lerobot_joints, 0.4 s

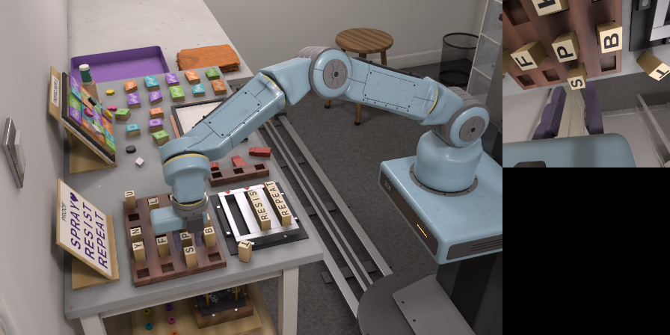R joints -4 58 22 56 -43 82 -92, 717 147 57, 0 -1 -100, -100 -3 0, 28. Torso joints 505. Base. Camera 779 939 794, -18 -79 -58, -97 25 -3
{"j1.pos": -3.6, "j2.pos": 58.3, "j3.pos": 21.8, "j4.pos": 56.1, "j5.pos": -43.4, "j6.pos": 81.7, "j7.pos": -92.1, "grip.pos": 40, "t1.pos": 504.7, "forward.pos": 0.0, "left.pos": 0.0, "turn_left.pos": 0.0}

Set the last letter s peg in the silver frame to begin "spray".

{"j1.pos": -3.5, "j2.pos": 58.7, "j3.pos": 21.9, "j4.pos": 56.6, "j5.pos": -43.2, "j6.pos": 80.7, "j7.pos": -91.5, "grip.pos": 40, "t1.pos": 504.7, "forward.pos": 0.0, "left.pos": -0.1, "turn_left.pos": 0.0}
